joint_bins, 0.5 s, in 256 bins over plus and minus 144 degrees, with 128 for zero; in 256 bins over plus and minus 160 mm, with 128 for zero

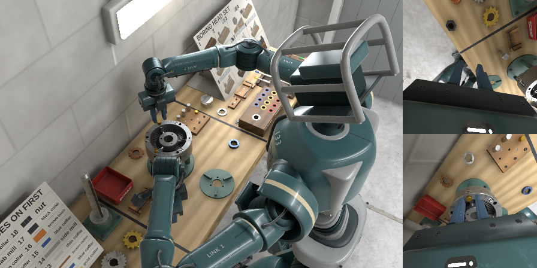R joints 90 6 -90 56 -90 90 -98, 568 -27 176, 0 0 -100, -53 -85 0, 24. L joints 120 73 -116 136 -82 86 107, 313 270 202, 0 0 -100, 72 -69 1, 30. Torso joints 387. Base. Camera -70 725 1219, 35 -55 -76, -85 -53 0

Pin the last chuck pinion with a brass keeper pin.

127 138 128 133 129 128 163 62 128 128 128 128 128 128 128 70 128 128 128 128
